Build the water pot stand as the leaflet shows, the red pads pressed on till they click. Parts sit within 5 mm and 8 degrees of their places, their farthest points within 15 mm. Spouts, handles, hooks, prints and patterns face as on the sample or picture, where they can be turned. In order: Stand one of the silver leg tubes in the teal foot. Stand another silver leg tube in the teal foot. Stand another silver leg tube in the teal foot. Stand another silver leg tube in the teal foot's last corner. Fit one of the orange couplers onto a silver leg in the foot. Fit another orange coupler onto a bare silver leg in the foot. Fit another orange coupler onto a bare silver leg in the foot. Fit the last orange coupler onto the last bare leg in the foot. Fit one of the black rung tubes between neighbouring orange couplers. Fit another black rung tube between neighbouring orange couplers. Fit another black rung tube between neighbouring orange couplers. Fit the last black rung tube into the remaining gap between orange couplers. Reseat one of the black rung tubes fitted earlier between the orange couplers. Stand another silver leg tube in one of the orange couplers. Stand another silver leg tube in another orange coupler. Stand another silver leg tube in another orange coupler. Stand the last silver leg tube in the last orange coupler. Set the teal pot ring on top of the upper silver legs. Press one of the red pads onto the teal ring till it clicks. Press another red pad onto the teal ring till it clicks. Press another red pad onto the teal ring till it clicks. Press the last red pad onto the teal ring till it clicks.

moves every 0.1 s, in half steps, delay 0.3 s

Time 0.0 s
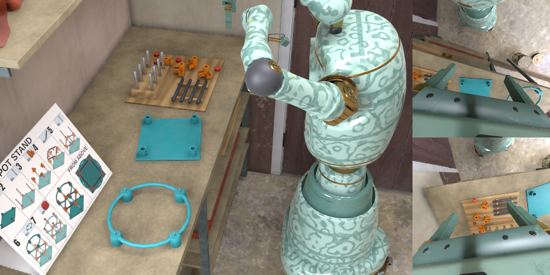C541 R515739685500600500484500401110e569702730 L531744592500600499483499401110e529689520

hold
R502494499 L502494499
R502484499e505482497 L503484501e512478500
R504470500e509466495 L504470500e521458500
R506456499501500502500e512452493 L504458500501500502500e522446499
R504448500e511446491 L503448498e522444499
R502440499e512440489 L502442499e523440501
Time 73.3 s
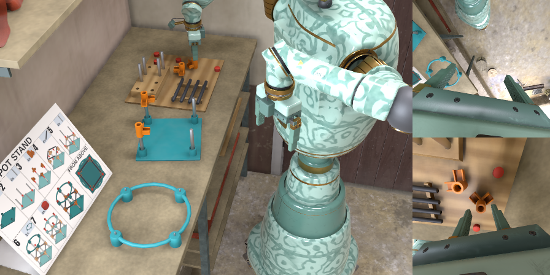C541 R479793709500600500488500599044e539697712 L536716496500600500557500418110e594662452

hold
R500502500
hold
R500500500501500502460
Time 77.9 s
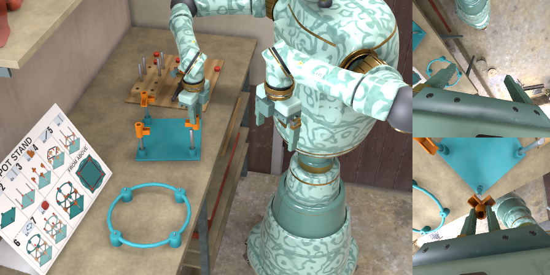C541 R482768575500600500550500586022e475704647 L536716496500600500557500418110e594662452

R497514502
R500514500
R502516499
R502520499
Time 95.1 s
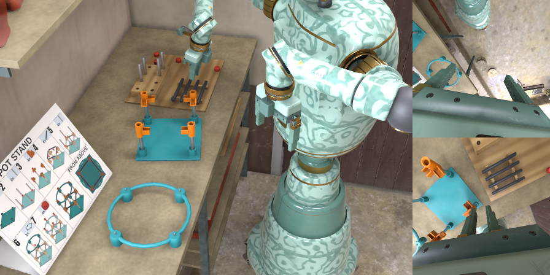C541 R480762630482598511542498591021e501697695 L536716496500600500557500418110e594662452

R504514519499464498500
R506520522501462497500
R506522527502462496500
R505526529504462495500
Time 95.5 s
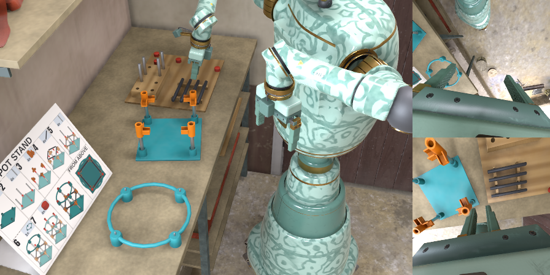C541 R481764633482598503516499599021e509698700 L536716496500600500557500418110e594662452

R507528528504462495500
R507528528502460496500
R506528527502460496500
R506530527502460496500
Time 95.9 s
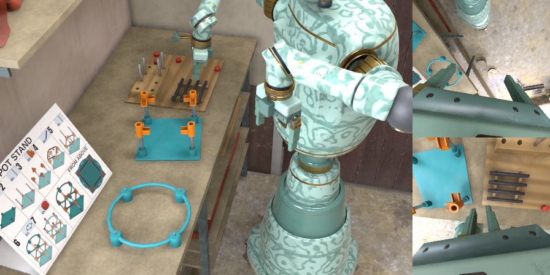C541 R482769638485599500488498599021e515698704 L536716496500600500557500418110e594662452

R507530524502462496500
R505530525502462496500
R505528525504460495500
R506528527504460495500
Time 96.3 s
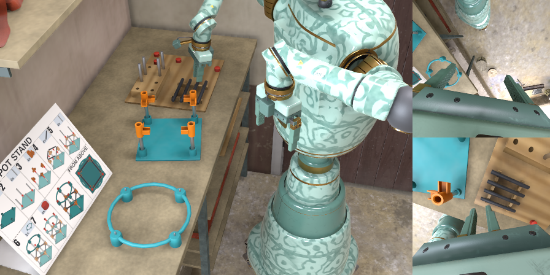C541 R483775644488599498460497592021e520698707 L536716496500600500557500418110e594662452

R506530527502462496500
R505530525502462496500
R505530525502460496500
R505530525502462496500
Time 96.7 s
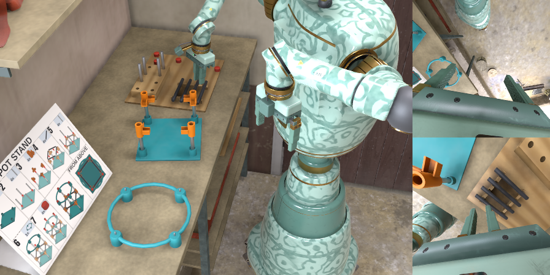C541 R484781649492600498436497576021e523698708 L536716496500600500557500418110e594662452

R506530527504462495500
R505530525505460497500
R504530523503462498500
R506528519502466496500
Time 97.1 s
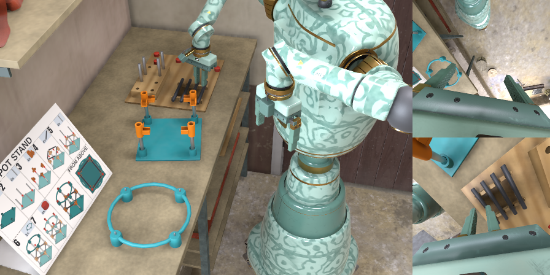C541 R485788654496600498417498556021e524698708 L536716496500600500557500418110e594662452

R503524514502472496500
R502514508501482497500
R500508504500492500500
hold
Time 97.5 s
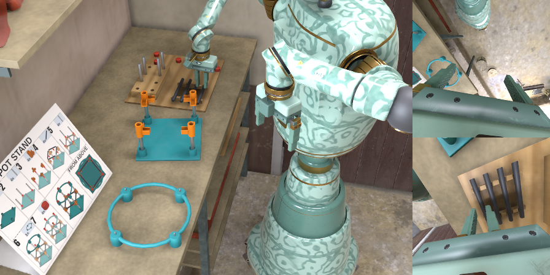C541 R487794659499600499405499531021e523699708 L536716496500600500557500418110e594662452

hold
R500498500500500500500
hold
hold
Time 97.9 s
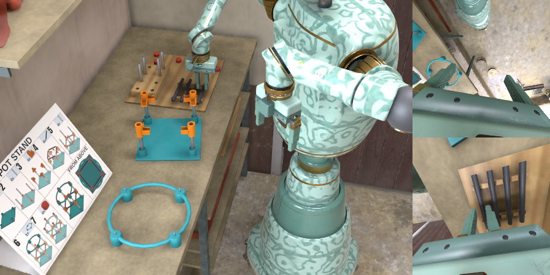C541 R487797660500600500403500523021e522699708 L536716496500600500557500418110e594662452

hold
R500508500
R499518498500498500500
R497526499
R498530501500498500500
R500528500
R500520500
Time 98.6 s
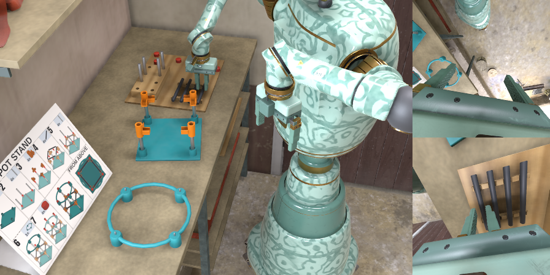C541 R487798660500600500403500523021e521700707 L536716496500600500557500418110e594662452

R500510500
hold
hold
R500498500500500500479
